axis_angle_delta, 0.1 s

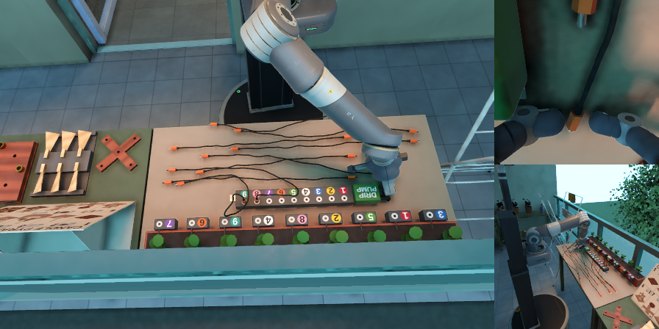R 608 267 6, -2 34 -94, -100 6 4, 22, tips 0 -24 157, 30 127 154, 0 22 160, -30 125 157. Base. Camera 961 -172 1009, -42 0 -91, 13 99 -7

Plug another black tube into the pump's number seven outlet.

position: -0.1 0.0 -0.4; rotation: 0.02 -1.00 0.07 1.4; thumb: 0.0 0.0 0.0; index: 0.0 -0.4 0.4; middle: 0.0 0.0 0.0
base: 0.0 0.0 0.0
